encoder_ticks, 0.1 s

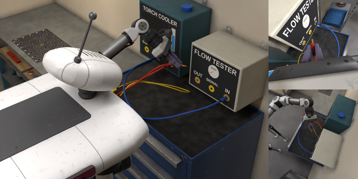R joints -83 99 67 85 48 81 44, 740 218 1215, 43 -59 -68, -81 -59 1, 14. Torso joints 664. Base. Camera -299 -837 2143, 49 65 -58, 79 -62 -2
1105,3180,2806,3010,2594,2964,2546,14,664,0,0,2048

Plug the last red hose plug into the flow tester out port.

1037,3190,2840,3144,2662,2813,2384,0,664,0,0,2048
